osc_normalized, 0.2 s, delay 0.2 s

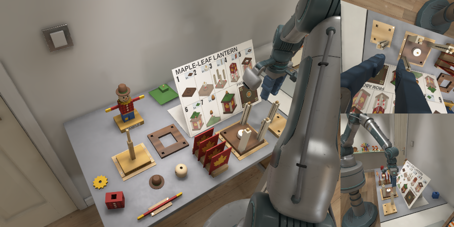R 383 -485 189, 1 0 -100, 12 99 0, 31. Base. Camera 39 240 852, 54 -41 -73, -61 -79 -1

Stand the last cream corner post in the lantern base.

[-0.027, -0.041, -0.053, 0.000, 0.000, 0.000, 0.31, 0.000, 0.000, 0.000]
